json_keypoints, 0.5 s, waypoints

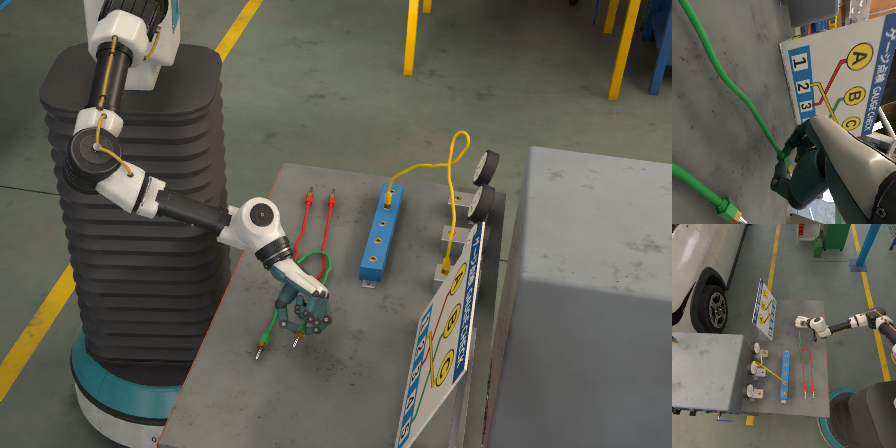R 377 -671 45, -9 -64 -77, 99 -14 0, 3, tips 19 32 107, 19 56 108, 7 44 64, -9 41 57, -21 40 52. Base. Camera 412 -1885 1214, 1 80 -60, 100 1 3
{"arm": {"points": [387.5, -594.3, 137.1, 365.8, -669.1, 45.1, 388.2, -672.2, 45.1], "thumb": [19.4, 32.3, 107.1], "index": [18.5, 55.8, 108.4], "middle": [6.7, 44.0, 64.4], "ring": [-9.5, 40.7, 56.9], "little": [-21.2, 40.3, 51.6]}, "base": [0.0, 0.0, 0.000]}

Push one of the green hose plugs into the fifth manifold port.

{"arm": {"points": [388.8, -593.8, 140.8, 368.1, -668.3, 48.6, 387.9, -671.1, 48.6], "thumb": [17.7, 37.5, 102.9], "index": [20.7, 44.6, 102.1], "middle": [6.7, 45.0, 62.4], "ring": [-10.1, 43.4, 56.2], "little": [-21.4, 41.7, 50.7]}, "base": [0.1, 0.0, 0.000]}
